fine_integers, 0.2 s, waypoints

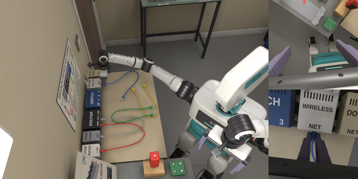R 266 -746 949, 10 -8 -99, -67 -74 -1, 12. L 360 92 1260, 0 0 -100, 0 -100 0, 128. Base. Camera 764 77 2075, -42 -44 -79, -69 73 -4
26612,-74569,94858,28900,-11169,1878,1212,36002,9174,125998,31398,-6,22,12800,0,0,0

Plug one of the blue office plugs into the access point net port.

27691,-75531,94686,28613,-11038,2732,19,36133,9044,125956,31409,-15,-7,12800,13,-6,2
